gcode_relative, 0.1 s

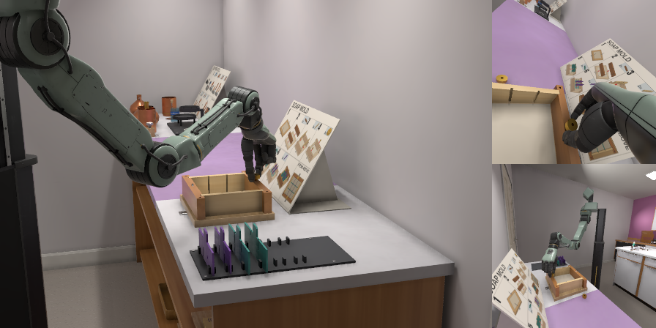R 170 719 103, 0 0 -100, -8 100 0, 16, tips 21 32 149, 21 79 150, 8 54 93, -14 48 82. Base. Camera 984 -833 559, -46 85 -24, 88 48 -1

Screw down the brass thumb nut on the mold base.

G91 G1 X0.0 Y0.0 Z0.0 A0.0 B0.0 C0.0 S11.5
M100 (thumb) -6.5 3.9 -0.1
M100 (index) 6.2 -3.2 0.1
